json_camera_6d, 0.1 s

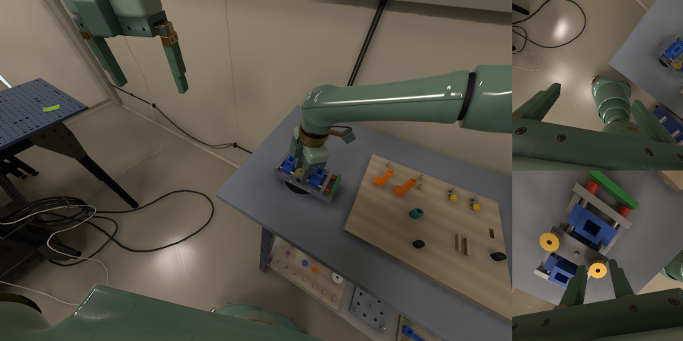R 132 0 536, -1 62 78, 22 76 -61, 34. L -186 -157 323, 0 62 78, 98 15 -12, 110. Base. Camera 514, 0 -62 -78
{"right": {"position": [0.132, 0.000, 0.536], "rotation": [0.977, -0.164, 0.140, 0.215, 0.764, -0.608], "gripper": 0.034}, "left": {"position": [-0.186, -0.157, 0.323], "rotation": [0.192, -0.770, 0.608, 0.981, 0.150, -0.119], "gripper": 0.110}, "base": [0.000, 0.000, 0.000]}

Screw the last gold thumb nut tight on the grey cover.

{"right": {"position": [0.132, 0.002, 0.537], "rotation": [0.820, -0.446, 0.360, 0.573, 0.646, -0.505], "gripper": 0.034}, "left": {"position": [-0.186, -0.157, 0.323], "rotation": [0.191, -0.771, 0.608, 0.982, 0.150, -0.119], "gripper": 0.110}, "base": [0.000, 0.000, 0.000]}
